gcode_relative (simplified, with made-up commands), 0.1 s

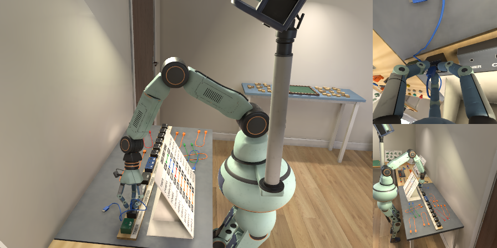R 464 175 57, -6 37 -93, -84 -51 -16, 20, tips 0 -20 147, 13 8 145, -17 9 147. Base. Camera 191 1072 843, 6 -91 -41, -100 -8 4

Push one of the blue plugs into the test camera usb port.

G91 G1 X0.0 Y0.0 Z0.0 A0.0 B0.0 C0.0 S26.8
M100 (index) 1.2 0.0 -0.3
